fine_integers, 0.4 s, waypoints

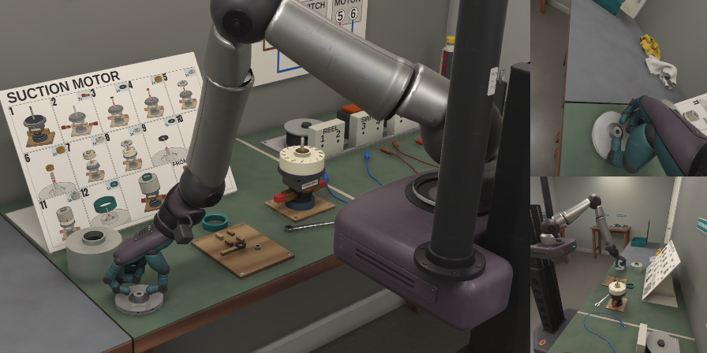R 465 311 12, 0 0 -100, 59 81 0, 14, tips 17 26 106, 17 68 107, 6 43 75, -10 40 66, -21 40 59. Base. Camera -594 898 808, 70 -57 -43, -63 -78 2
46492,31085,1204,-9704,-29840,-13,1425,1702,2634,10633,1734,6775,10740,592,4344,7465,-991,4022,6643,-2125,3954,5914,0,0,0

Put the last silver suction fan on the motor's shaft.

46447,31049,359,-9704,-29836,34,1293,1703,2881,10633,1733,6522,10735,588,4287,7434,-994,4027,6660,-2096,3955,5914,0,-6,0
